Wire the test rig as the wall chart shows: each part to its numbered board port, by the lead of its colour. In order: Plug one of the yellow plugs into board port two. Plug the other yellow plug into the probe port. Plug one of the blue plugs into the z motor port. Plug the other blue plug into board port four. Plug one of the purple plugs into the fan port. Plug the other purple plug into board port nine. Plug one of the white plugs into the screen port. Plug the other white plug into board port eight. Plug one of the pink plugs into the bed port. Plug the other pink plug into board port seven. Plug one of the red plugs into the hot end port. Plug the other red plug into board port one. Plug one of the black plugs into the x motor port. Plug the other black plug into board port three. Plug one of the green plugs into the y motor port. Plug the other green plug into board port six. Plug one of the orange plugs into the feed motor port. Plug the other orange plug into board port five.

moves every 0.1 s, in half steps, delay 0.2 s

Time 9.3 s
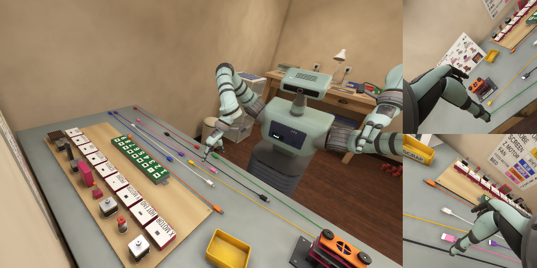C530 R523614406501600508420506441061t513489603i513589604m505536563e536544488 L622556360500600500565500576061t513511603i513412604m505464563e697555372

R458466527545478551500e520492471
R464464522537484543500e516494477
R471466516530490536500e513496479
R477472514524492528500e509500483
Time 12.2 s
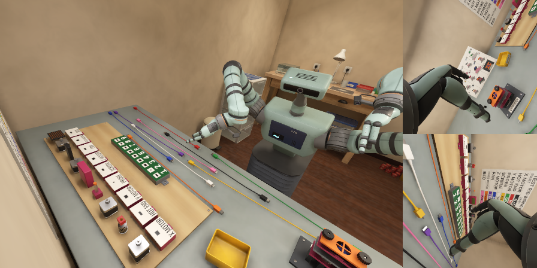C530 R507602415445571544435497424061t513489603i513589604m505536563e543540482 L615553346500589455583525550060t513511603i513412604m505464563e698556372

L473456460421532477500e502504498
L470448466410532470500e500506496
L468440476400532465500e500506496
L467434490391530459500e502506498
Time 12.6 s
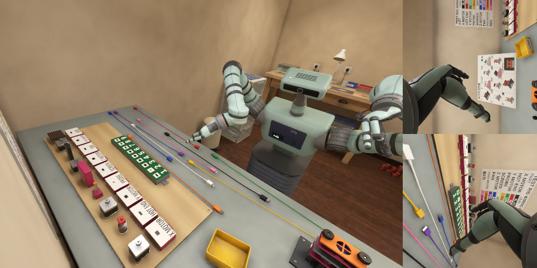C530 R507602415445571544435497424061t513489603i513589604m505536563e543540482 L609545336498557418594528517060t513511603i513412604m505464563e699556372

L463432510381528452500e502506498
L458434531371526449500e502508496
L456444555363522447500e502506496
L455462579355518444500e500504498
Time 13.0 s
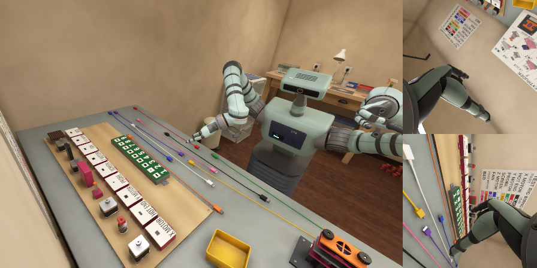C530 R507602414445571544435497424061t513489603i513589604m505536563e543540482 L601528334483479404598491484060t513511603i513412604m505464563e700557372

L453486601349516446500
L454516617343516447500
L458550623339516449500
L468584624335520453500
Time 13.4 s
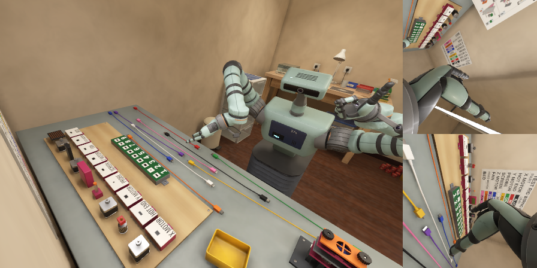C530 R507602415445571544435497424061t513489603i513589604m505536563e543540482 L589521354448419473581443512060t513511603i513412604m505464563e701558371

L480612615337526457500
L494630590344530460500
L502638558354532458500
L510638525371532455500
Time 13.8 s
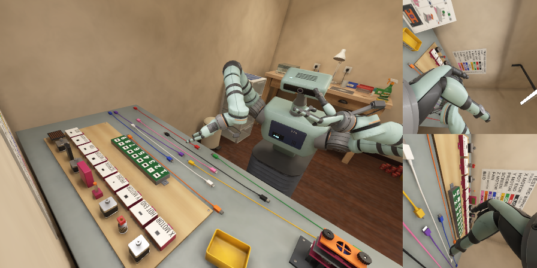C530 R507602415445571544435497424061t513489603i513589604m505536563e543540482 L581544382428471563569466564060t513511603i513412604m505464563e702558372

L520634493385528450500
L528624464395522445500
L538604438406514442500
L548584419414506440500
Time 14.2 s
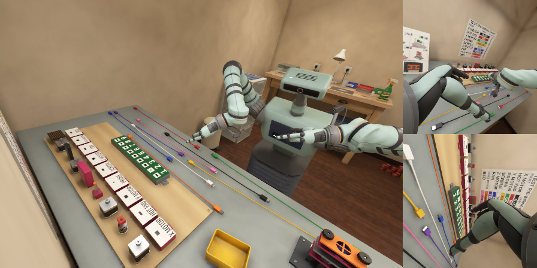C530 R507602415445571544435497424061t513489603i513589604m505536563e543540482 L585578385450561562579501562060t513511603i513412604m505464563e699556372

L556562408422500441500
L561540404428494441500
L563518404433490445500e475476510
L562496412441486452500e479482509
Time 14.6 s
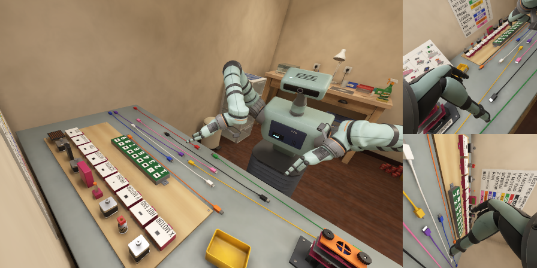C530 R507602415445571544435497424061t513489603i513589604m505536563e543540482 L598597364491599512582501557060t513511603i513412604m505464563e695550375

L559482422447484458500e481482509
L555472433452484463500e481482509
L548466445458484469500e481482509
L541466457466486476500e483486509
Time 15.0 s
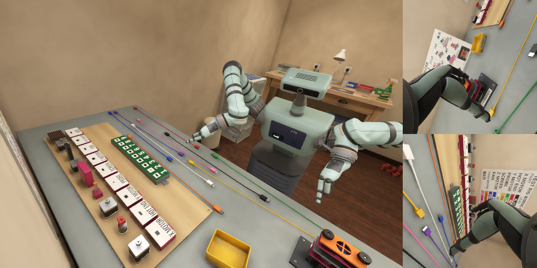C530 R507602415445571544435497424061t513489603i513589604m505536563e543540482 L613597344527592472575498566060t513511603i513412604m505464563e693546377

L534468468471486480500e485488507
L528470476477488484500e486492505
L521474483483492489500e488492503
L515482491489494491500e490496501
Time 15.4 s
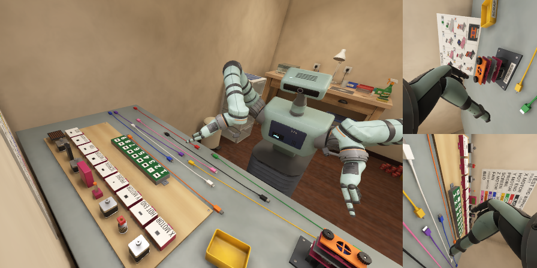C530 R507602415445571544435497424061t513489603i513589604m505536563e543540482 L623589333548575455567502574060t513511603i513412604m505464563e692544379

hold
L502496502
L500496502498500500500
hold
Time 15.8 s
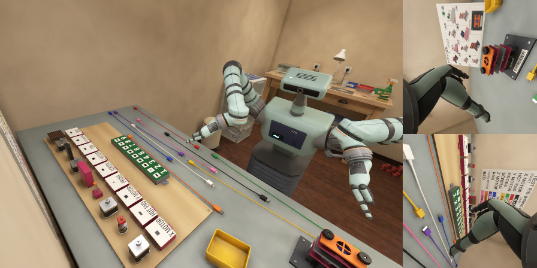C530 R507602415445571544435497424061t513489603i513589604m505536563e543541482 L625587332552571452565503576060t513511603i513412604m505464563e691543379

hold
hold
L502496502
L502494504
hold
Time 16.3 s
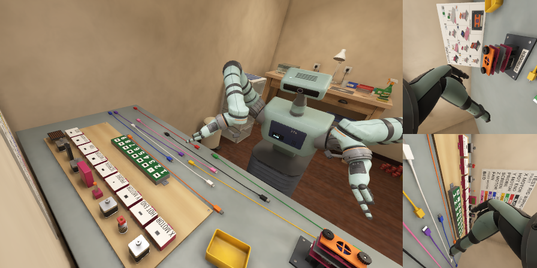C530 R507602415445571544435497424061t513489603i513589604m505536563e543540482 L625587332552571452565503576060t513511603i513412604m505464563e691543379

L502494504
hold
hold
R502522504500496500500t500501500i500499500e478522497 L500522502500498500500t500498501i500502501e491516483
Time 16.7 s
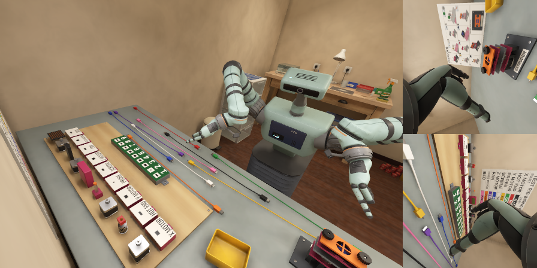C530 R507602415445571544435497424061t513489603i513589604m505536563e543540482 L625586332552571452565503576060t513511603i513412604m505464563e691543379

R502550504500492500500t500507501i500493501e466536494 L500550502500496500500t500493501i500507501e486526475
R500578502498490500500t500512501i500488501 L500580500500494500500t500488501i500512501
R500596504498488500500t500515501i500485501 L500600500500492500500t500488501i500512500
R502590504500490500500i500492501 L500610500500490500500i500510500
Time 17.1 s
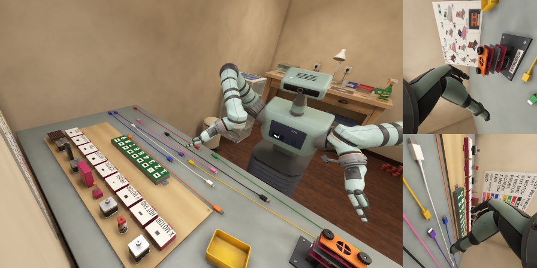C530 R507613415443571541439496421050t513496604i513581605m505536563e538546481 L625597332553571454563503577051t513505604i513419605m505464563e689547375

R502570504t500514500i500486500m500500499 L502608500500490502500t500494499i499505500
R502542504t500502500i500498500 L502596502500494502500t500497498i500503500
R502518502t500512499i500491499 L502582502t500501500i500506500
R502504502t500498500i500503500 L502554502500498500500t501483499i502522497m500500498
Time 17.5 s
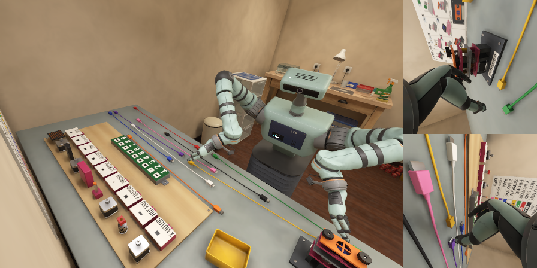C530 R507629415441570539442497418030t513510605i513568606m505536562e534553477 L625624332556571457558504582035t513494605i513429605m505464563e680554370

Rm500500501 L502526502t500497500i500499500m500499500
L502508502t500487498i500507499m500500499
Lt499505500i499489501m500500501
hold
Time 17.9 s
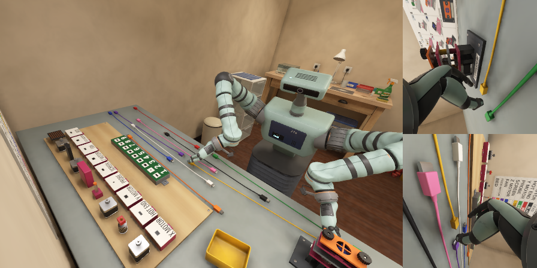C530 R507630415441571539442496418031t513509605i513570606m505536563e534553476 L625630332557571458557504582024t513486605i513437605m505463562e677557368

L500496502
hold
hold
hold
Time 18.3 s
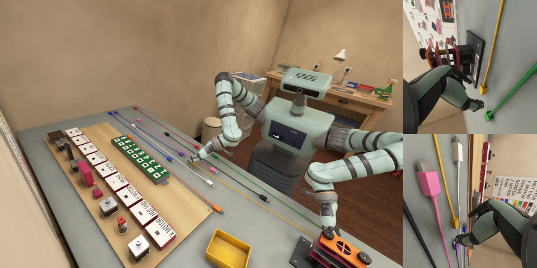C530 R507630415441571539442497418032t513509605i513570606m505536563e534553476 L625630332557571458557503582032t512491605i513430606m505463563e677557368

hold
R500508502500498500500t500503500i500498500 L502508496500502500500t500498500i500502500
R500520500t500508500i500492500 L505520490500504500500t500492500i500508500
R500524500t500512500i500489500 L505522490t500489500i500511500
R502520500t500511500i500488500 L502520494498502502500t500489500i500512500
R502514502t500511500i500487500 L502512498t500488500i500513500
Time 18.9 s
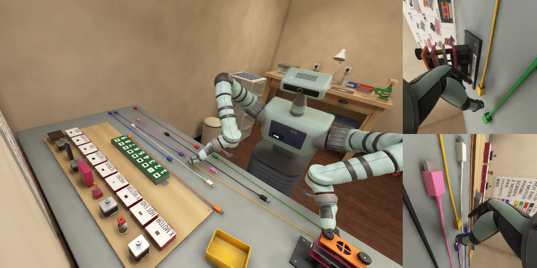C530 R507633415441571538443497418025t513513605i513566606m505536563e534555475 L625633330556571457558503581025t512487605i513435606m505463563e677559366

R500506502t500511500i500492500 L502504502t500489500i500506500
R500500502t500504500i500493500 Lt500495499i500507499
R502498502t500505500 Li500503499
Rt500505498i501493498m500500499 Lt501494498i501508498m500500499
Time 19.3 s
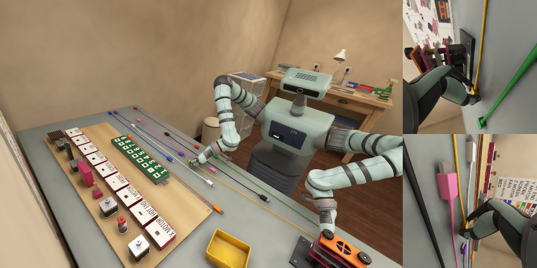C530 R507636415441571539443497418006t513526605i513553606m505536563e533557474 L626636329555571456559504581006t512474605i513447606m505463563e676561366

Rt501511496i502488495m500500497 Lt501488496i502512496m500500497
R502494502t501511496i502487495 L500494502t502484495i503515495
R502486500t501513495i502487495m500500497 L500486504m500500497
R504470498t501515495i502487495m500500497 L498468506i502514495m500500497
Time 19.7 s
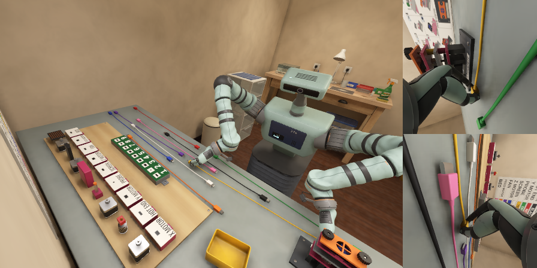C530 R507636415441571538443497418004t513526605i513550605m505537561e533557474 L626636329555571456559504581004t512473604i513450605m505463561e676561366

R508454497498500500500t502515495 L495454508
R510450497490506499500i502486495m500500497 L491448513499494508500m500500497
R512452497480514499500 L489448517499488520500
R512460495470524496500 L487454519498480532500
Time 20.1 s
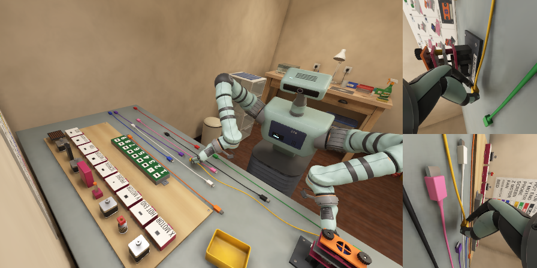C530 R508628413441572537442494419004t513527604i513550605m505537557e535552476 L624628331554572457557506582004t513473604i513450605m505463557e678557368

R512466495460530495500m500500498 L487460521497474540500m500500498
R512470495456532495500 L485462521497472542500
R514470495456532495500 L486462523497470542500
R514470497456532493500m500500498 L486464525497470544500m500499498
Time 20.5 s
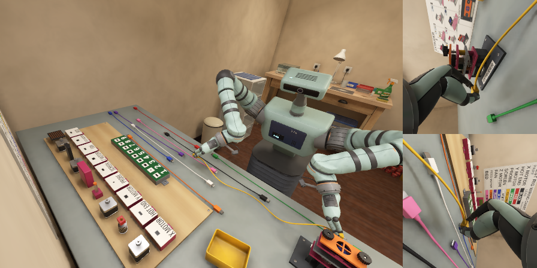C530 R511621412451583526426477437004t513527604i513550605m505537555e535550478 L620620335539584464538521590004t513473604i513450605m505463555e681555369

R514470497456532493500 L486464525495470544500
R516470497456534495500e494508500 L486464525495472542500
R516472497456534495500e494508498 L486464525497472542500
R514472497456532495500 L486464525497470544500
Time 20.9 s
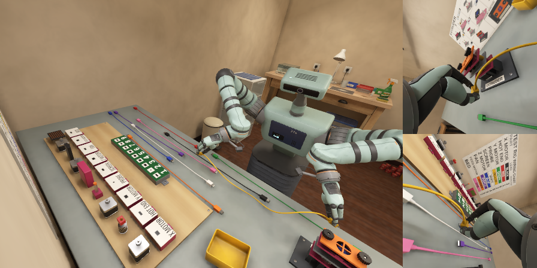C530 R514616410460591510413466464004t513527604i513550605m505537553e535550480 L617613340520592467511532594004t513473604i513450605m505462553e681553370

R514472497456532495500 L486464525497470544500
R516472497456532495500 L488466525497472542500
R516472495456532495500 L486466525497472542500
R516474495456532495500 L486466525495472544500
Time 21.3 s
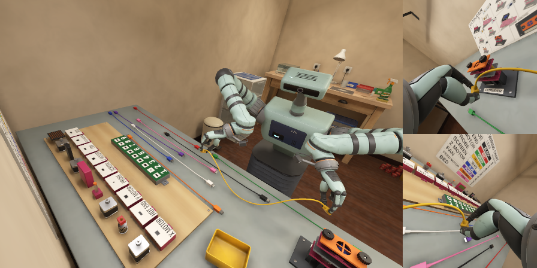C530 R518610408464593488407464500004t513527604i513550605m505537553e535550480 L613606345496594466479532592005t512473604i513450605m505462553e681552371

R516474497456532495500 L486466525495470544500
R516474497456532495500 L486468527497470544500
R516474497456532495500 L486468527497472542500
R518474495456532493500 L486468527497472542500e480492507
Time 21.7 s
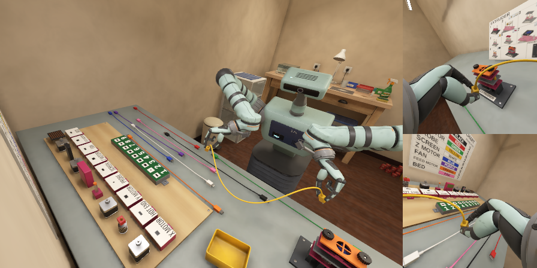C530 R521605406463586466410474534004t513527604i513550605m505537553e535550479 L608599350473587459449523583005t512473604i513450605m505462553e679551372

R518474495456530493500 L486468525497472542500e479486511
R514480497464526496500e511496489 L489474521498478534500e481486513
R510484499476518498500 L491480515498484524500e485492507
R506490500488510499500 L497488508499492512500
